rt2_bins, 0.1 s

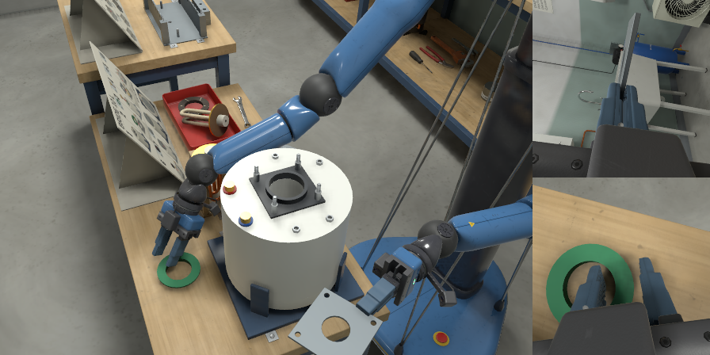R 762 -219 730, 58 19 -79, 31 -95 0, 38. L 548 208 914, 98 21 0, -1 0 -100, 5. Base. Camera 955 526 1691, -38 -61 -69, -85 52 1

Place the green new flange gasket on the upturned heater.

0 128 128 126 128 128 128 153 128 128 128 128 128 128 255 128 128 128
